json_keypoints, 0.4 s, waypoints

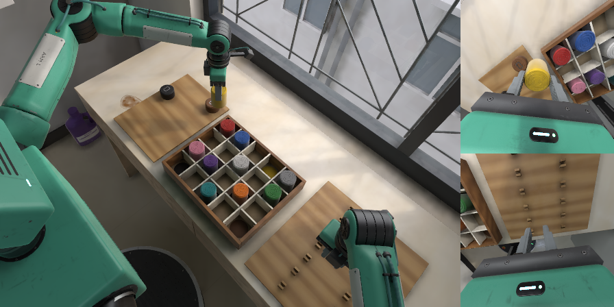R 503 -382 188, 0 0 -100, 1 -100 0, 25. L 674 211 171, 0 0 -100, -71 -71 0, 52. Base. Camera 191 -337 935, 38 38 -85, 73 -68 2
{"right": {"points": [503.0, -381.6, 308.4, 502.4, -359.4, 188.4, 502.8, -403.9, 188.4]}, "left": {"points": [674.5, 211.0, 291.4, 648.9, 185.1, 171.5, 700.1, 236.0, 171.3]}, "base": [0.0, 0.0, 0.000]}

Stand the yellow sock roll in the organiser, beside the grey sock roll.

{"right": {"points": [502.9, -382.0, 308.6, 502.4, -359.7, 188.6, 502.8, -404.3, 188.7]}, "left": {"points": [662.3, 64.1, 291.8, 640.1, 41.6, 171.9, 684.3, 85.5, 171.7]}}
